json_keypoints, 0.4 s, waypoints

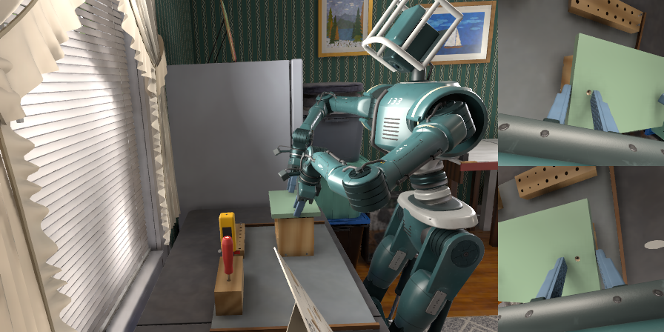R 398 -218 931, 26 23 -94, 4 -97 -23, 46. L 403 1 930, 24 -35 -91, -10 -94 33, 31. Base. Camera 555 1122 1351, 0 -97 -23, -100 1 -4
{"right": {"points": [367.1, -245.7, 1043.7, 397.1, -186.4, 938.6, 399.4, -250.4, 923.7]}, "left": {"points": [373.8, 42.6, 1038.7, 400.2, -23.1, 938.5, 405.4, 25.1, 921.4]}, "base": [0.0, 0.0, 0.000]}

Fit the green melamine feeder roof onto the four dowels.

{"right": {"points": [364.4, -242.5, 1038.7, 395.2, -180.7, 935.5, 398.8, -242.6, 919.4]}, "left": {"points": [369.3, 38.3, 1034.7, 396.6, -29.6, 936.4, 402.3, 16.6, 918.7]}, "base": [0.1, -0.1, 0.000]}
